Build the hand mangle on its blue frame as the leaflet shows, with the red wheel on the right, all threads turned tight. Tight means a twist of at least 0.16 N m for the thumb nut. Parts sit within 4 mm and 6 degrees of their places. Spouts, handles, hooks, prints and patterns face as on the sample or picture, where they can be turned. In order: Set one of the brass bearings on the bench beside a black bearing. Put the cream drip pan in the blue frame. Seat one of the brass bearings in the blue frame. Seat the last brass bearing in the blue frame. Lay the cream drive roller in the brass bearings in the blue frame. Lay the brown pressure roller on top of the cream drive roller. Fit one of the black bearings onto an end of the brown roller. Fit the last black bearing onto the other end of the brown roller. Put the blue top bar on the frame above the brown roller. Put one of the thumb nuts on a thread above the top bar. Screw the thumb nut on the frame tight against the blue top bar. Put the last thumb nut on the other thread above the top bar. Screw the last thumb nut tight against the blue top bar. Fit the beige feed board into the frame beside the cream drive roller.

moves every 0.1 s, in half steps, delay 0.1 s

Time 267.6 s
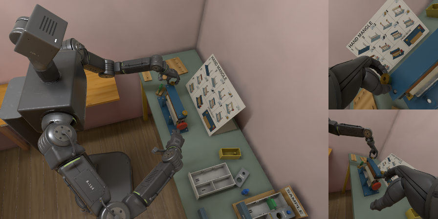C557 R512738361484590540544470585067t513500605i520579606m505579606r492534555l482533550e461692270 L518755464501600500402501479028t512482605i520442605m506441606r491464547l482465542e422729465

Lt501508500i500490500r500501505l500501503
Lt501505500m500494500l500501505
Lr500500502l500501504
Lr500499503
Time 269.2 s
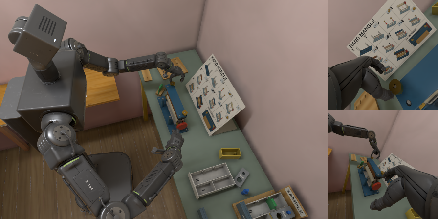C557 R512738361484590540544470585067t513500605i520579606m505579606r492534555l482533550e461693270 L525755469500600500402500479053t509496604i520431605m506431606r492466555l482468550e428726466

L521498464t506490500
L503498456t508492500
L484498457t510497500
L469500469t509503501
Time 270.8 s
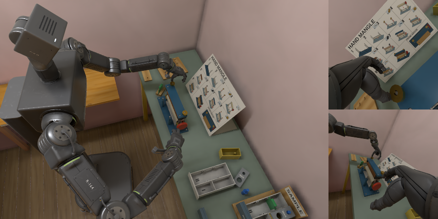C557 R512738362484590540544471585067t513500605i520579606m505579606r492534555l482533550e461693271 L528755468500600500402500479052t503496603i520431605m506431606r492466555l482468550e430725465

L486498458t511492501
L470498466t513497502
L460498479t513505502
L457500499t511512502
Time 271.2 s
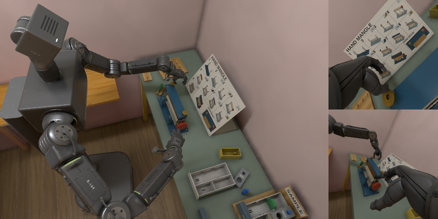C557 R513738361484590540544471585067t513500605i520579606m505579606r492534555l482533550e461692270 L527754463500600500402500480032t510475603i520431605m506431606r492466555l482468550e430726463

L462502519t507516502
L474502533t501518501
L490502540t497516501
L511502539t496511500
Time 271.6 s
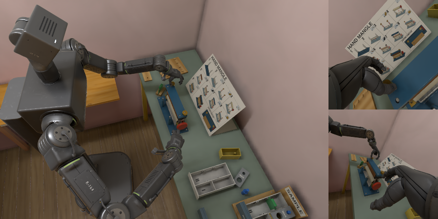C557 R512738361484590540544470584067t513500605i520579606m505579606r492534555l482533550e460692270 L522755464500600500402500479046t523490604i520431605m506431606r492466555l482468550e425727464

L525500531t494505500
L535500514t493499500
L537498497t493493500
L533498479t493488500
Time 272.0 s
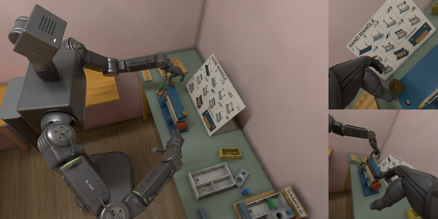C557 R512738361484590540544470585067t513500605i520579606m505579606r492534555l482533550e461693270 L525755469500600500402500479060t514504604i520431605m506431606r492466555l482468550e428726466

L523498465t499486500
L505498457t505487500
L487498456t511489501
L471498464t514493502
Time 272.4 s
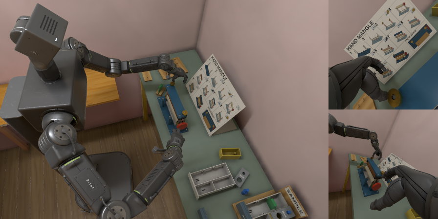C557 R513738362484590540544471585067t513500605i520579606m505579606r492534555l482533550e461693271 L528755466500600500402500480044t498488602i520431605m506431606r492466555l482468550e431725463

L460498474t515500502
L457500495t515510503
L461502515t511516503
L473502532t506521503
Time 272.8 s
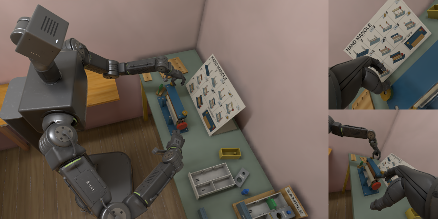C557 R513738361484590540545470584067t513500605i520579606m505579606r492534555l482533550e460692270 L525755462501600500402501480029t515473602i520431605m506431606r492466555l482468550e428727463

L488502541t499520502
L509502540t498516500
L523500532t494509500
L534500515t493502500
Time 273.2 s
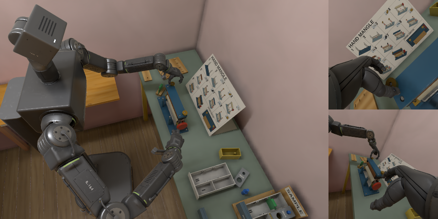C557 R512738361484590540544470585067t513500605i520579606m505579606r492534555l482533550e461692270 L522755468500600500402500479056t525500604i520431605m506431606r492466555l482468550e426727465

L536500499t491495501
L532498483t492488501
L527498470t492482501
L514500463t497478500
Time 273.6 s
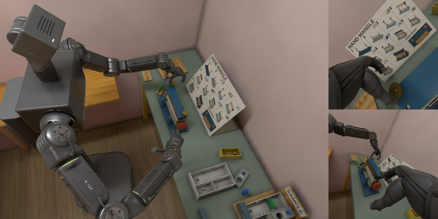C557 R511738361484590540544470585067t513500605i520579606m505579606r492534555l482533550e461693271 L526755468500600500402500480064t509508603i520431605m506431606r492466555l482468550e430725465

L497500458t506477500
L479498463t514480500
L463498471t519486501
L459498488t521495502
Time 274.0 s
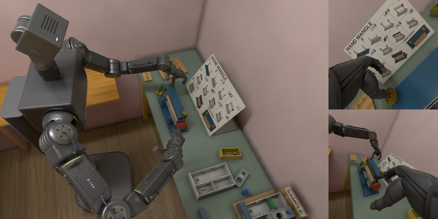C557 R513738362484590540544471585067t513500605i520579606m505579606r492534555l482533550e461693271 L527755465500600500402500480035t497479600i520431605m506431606r492466555l482468550e430726463

L459498505t519507504
L471500524t513516504
L488504535t508521505
L506506538t503526505
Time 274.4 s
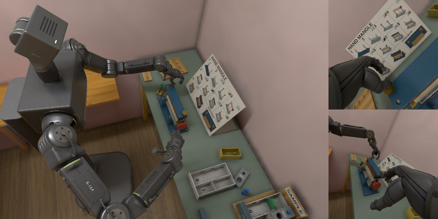C557 R512738360484590540545470584067t513500605i520579606m505579606r492534555l482533550e460692270 L522754464501600500402501480025t522468599i520431605m506431606r492466555l482468550e426727464

L521508533t500530505
L527510520t494531504
L529512502t489530502
L520512486t486527501
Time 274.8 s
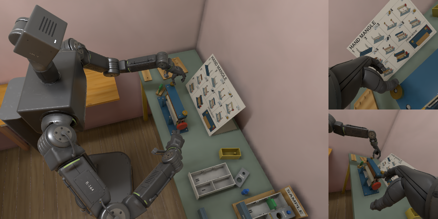C557 R512738361484590540544470584067t513500605i520579606m505579606r492534555l482533550e461692270 L526753468501600499402500479041t534485603i520431605m506431606r492466555l482468550e429725465

L512510474t482522500
L495506470t480512499
L482504470t482504499
L468502478t485499499
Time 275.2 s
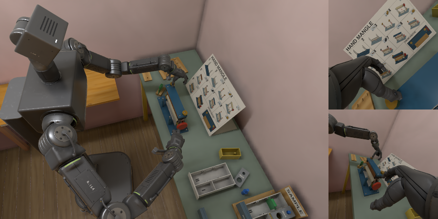C557 R512738361484590540544470585067t513500605i520579606m505579606r492534555l482533550e461693270 L528755464500600500402500479062t522506603i520431605m506431606r492466555l482468550e432725463

L462500489t483494499
L462498506t485491499
L466500517t498488501
L468500517t504488502
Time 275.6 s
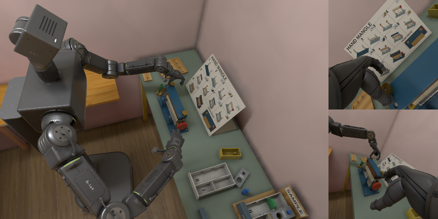C557 R512738361484590540544470585067t513500605i520579606m505579606r492534555l482533550e461692270 L523755463501600500402501479056t504500602i520431605m506431606r492466555l482468550e427728463

L469500508t508492502
L473500502t506496501
L480498497
Lt502499500
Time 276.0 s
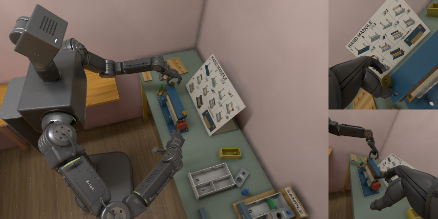C557 R512738361484590540544470585067t513500605i520579606m505579606r492534555l482533550e461692270 L519755464500600500402500479047t511491604i520431605m506431606r492466555l482468550e423728465

hold
hold
hold
L505500479
L517502459
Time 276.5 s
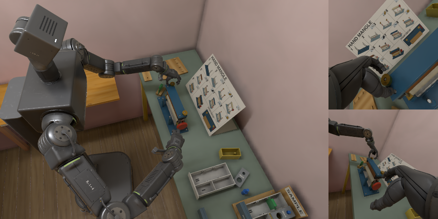C557 R512738361484590540544470585067t513500605i520579606m505579606r492534555l482533550e461692270 L518755464500600500402500479046t513490604i520431605m506431606r492466555l482468550e422729465

L537502456
L554500467
L563498491
L560498511
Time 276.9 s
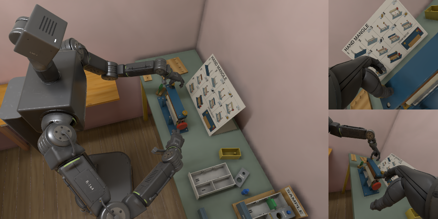C557 R512738361484590540544470585067t513500605i520579606m505579606r492534555l482533550e461692270 L524756458500600500402500479046t513490604i520431605m506431606r492466555l482468550e427729461

L538498522
L510498522
L487498518
L473498513
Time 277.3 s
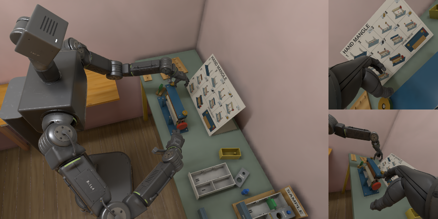C557 R512738361484590540544470585067t513500605i520579606m505579606r492534555l482533550e461692270 L530756461500600500402500479046t513490604i520431605m506431606r492466555l482468550e433726460

L468498506
L467500502
L467500502
L464500507t497505500
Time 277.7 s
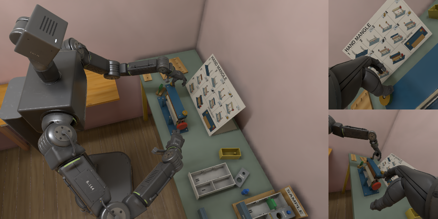C557 R512738361484590540544470585067t513500605i520579606m505579606r492534555l482533550e461692270 L527756461501600500402501479042t515486604i520431605m506431606r492466555l482468550e430727462

L468500517t496506500
L473500523t495506500
L473500519t495503500
L474500510t495501500
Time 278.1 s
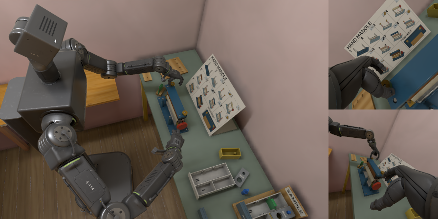C557 R512738361484590540544470585067t513500605i520579606m505579606r492534555l482533550e461692270 L521756464501600500402501479049t513493605i520431605m506431606r492466555l482468550e425728463

L477500500t499499500
L481498496t501498500
Lt502497500
hold
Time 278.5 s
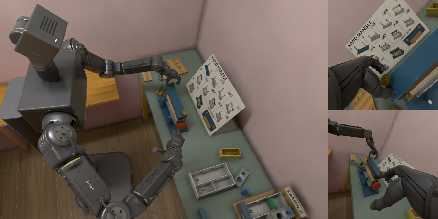C557 R512738361484590540544470585067t513500605i520579606m505579606r492534555l482533550e461693270 L518756464500600500402500479048t511492604i520431605m506431606r492466555l482468550e422729465

hold
hold
Lt500497500i500503500m499503500
Lt500495500i500505500m499506500
hold
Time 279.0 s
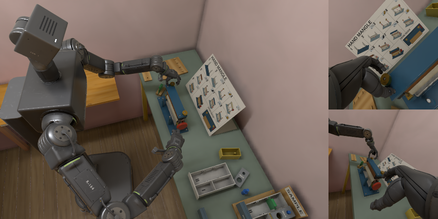C557 R512738361484590540544470585067t513500605i520579606m505579606r492534555l482533550e461692270 L518756464500600500402500479044t512489605i520432605m505432606r492466555l482468550e421729465

Lt500496500i500505500m500506500
Lt500496500i500505500m500506500
Lt500496500i500505500m500506500
Lt500496500i500505500m500506500
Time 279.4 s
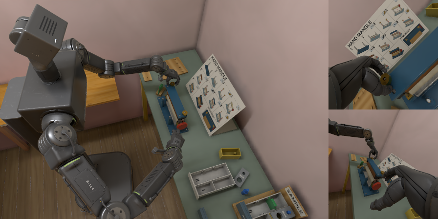C557 R512738361484590540544470585067t513500605i520579606m505579606r492534555l482533550e461692270 L518756464500600500402500479032t512484605i520439605m505440606r492466555l482468550e421729465

Lt500496500i500505500m500506500
Lt500495500i500505500m500501499
Lt500495500i500505500
Lt500500499
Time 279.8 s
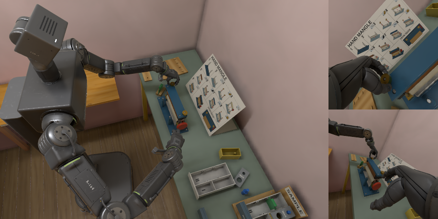C557 R512738361484590540544470585067t513500605i520579606m505579606r492534555l482533550e461692270 L518756464500600500402500479024t512480605i520444606m505443606r492466555l482468550e422729465

Lt501489497i499505498m500509497r500500499l500499499
Lt502480494i498510497m500513496r500500497l501500498
Lt502478493i498511496m500514495
Lm500512496l501500498
L496498501500506500500m499512496r500500498l501500498
